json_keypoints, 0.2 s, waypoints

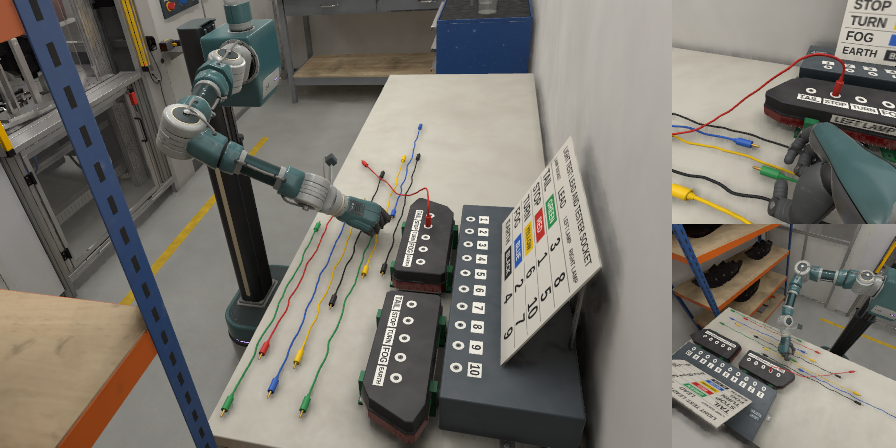R 491 -355 25, 1 54 -84, 100 -2 -1, 11, tips 18 29 106, 18 66 108, 7 43 74, -10 40 66, -22 39 59. Base. Camera 776 -1452 788, -27 79 -55, 96 27 -10
{"arm": {"points": [490.3, -419.2, 126.5, 475.6, -354.3, 25.4, 506.2, -355.0, 25.1], "thumb": [17.8, 28.9, 106.0], "index": [17.6, 65.7, 107.6], "middle": [6.6, 43.3, 74.4], "ring": [-9.8, 39.9, 66.2], "little": [-21.6, 39.2, 59.2]}, "base": [0.0, 0.0, 0.000]}

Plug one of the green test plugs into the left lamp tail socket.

{"arm": {"points": [491.6, -411.7, 117.3, 476.0, -346.9, 16.3, 507.2, -347.3, 16.1], "thumb": [18.3, 29.7, 106.1], "middle": [6.6, 43.4, 74.1], "ring": [-9.8, 40.1, 65.6], "little": [-21.1, 39.0, 59.2]}}
